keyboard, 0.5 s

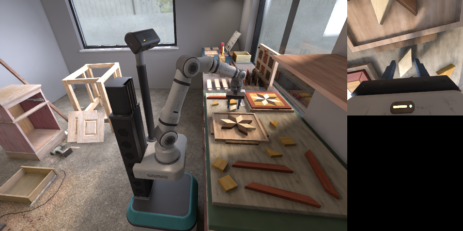R 372 579 979, 0 100 0, -97 0 26, 52. Base. Camera 630, -3 54 84, 100 5 0

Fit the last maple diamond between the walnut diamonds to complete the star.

> x52
